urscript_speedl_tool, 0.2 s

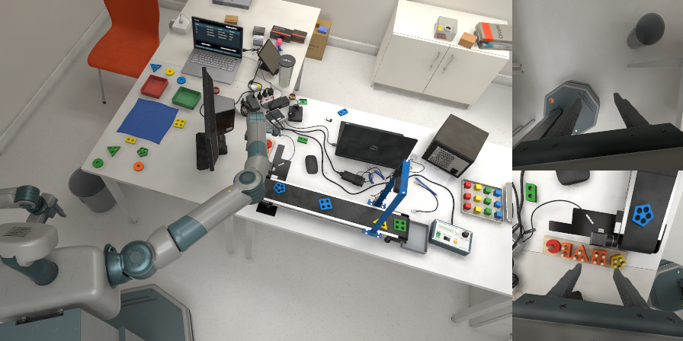R 34 1479 967, 0 100 1, -28 1 -96, 77. L -787 1508 623, 0 100 1, 22 -1 97, 78. Base. Camera 1627, 2 86 51, 100 -3 0

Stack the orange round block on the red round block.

speedl(in_tool([-0.034, 0.001, -0.234, 0.00, 0.03, -0.21]), a=5) # right
rq_move(102) # right
speedl(in_tool([0.000, 0.000, 0.000, 0.00, 0.00, 0.00]), a=5) # left
rq_move(100) # left
set_base([0.000, 0.000, 0.00])
